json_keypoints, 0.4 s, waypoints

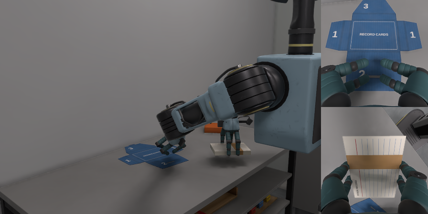R 402 -237 62, 0 0 -100, -72 69 0, 101, tips 19 -58 132, 19 59 132, -19 58 132, -19 -59 132. L 608 -69 40, 57 -7 -82, -13 -99 0, 20, tips 19 18 109, 19 -18 109, -19 -18 109, -19 18 109. Base. Camera -268 865 496, 68 -70 -20, -72 -70 -1
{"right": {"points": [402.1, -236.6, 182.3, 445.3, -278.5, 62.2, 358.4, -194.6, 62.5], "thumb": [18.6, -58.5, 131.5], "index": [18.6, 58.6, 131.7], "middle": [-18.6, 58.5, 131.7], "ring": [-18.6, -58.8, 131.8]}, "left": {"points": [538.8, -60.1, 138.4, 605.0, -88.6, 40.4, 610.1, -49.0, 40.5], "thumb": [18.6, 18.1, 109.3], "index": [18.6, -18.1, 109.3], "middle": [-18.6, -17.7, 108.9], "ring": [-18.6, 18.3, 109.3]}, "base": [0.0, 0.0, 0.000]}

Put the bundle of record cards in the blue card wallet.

{"right": {"points": [401.2, -237.7, 182.7, 439.0, -274.3, 62.6, 362.8, -200.8, 62.8], "thumb": [18.6, -44.7, 134.0], "index": [18.6, 36.7, 134.6], "middle": [-18.6, 37.2, 134.4], "ring": [-18.6, -37.0, 135.0]}, "left": {"points": [540.2, -58.7, 116.3, 606.4, -87.3, 18.4, 611.6, -47.5, 18.5], "thumb": [18.6, 18.2, 109.4], "index": [18.6, -17.8, 109.5], "middle": [-18.6, -18.0, 109.2], "ring": [-18.6, 18.2, 109.5]}, "base": [-0.4, 0.5, 0.000]}
